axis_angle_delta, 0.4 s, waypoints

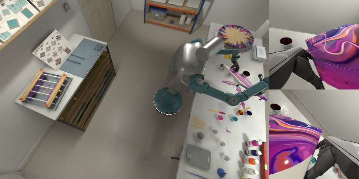R 583 -167 341, -38 2 -93, 92 -10 -38, 62, tips 16 -8 123, 16 95 126, 6 43 74. L 551 161 195, -31 -75 -58, -91 7 40, 72, tips 14 18 119, 15 -95 126, 6 -43 74. Base. Camera -312 -871 1430, -12 43 -89, 98 22 -3

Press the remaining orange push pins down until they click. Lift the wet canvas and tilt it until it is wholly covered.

right position: -0.7 0.6 0.0; rotation: -0.12 -0.93 0.35 9.6; gripper: 6.1; thumb: 0.4 0.0 0.0; index: 0.4 -0.3 0.1; middle: 0.0 0.0 0.0
left position: 0.7 -0.9 -0.5; rotation: -0.15 -0.97 0.17 10.9; gripper: 6.9; thumb: 0.4 0.0 0.0; index: 0.5 0.4 0.1; middle: 0.0 0.0 0.0
base: 0.0 0.0 0.0
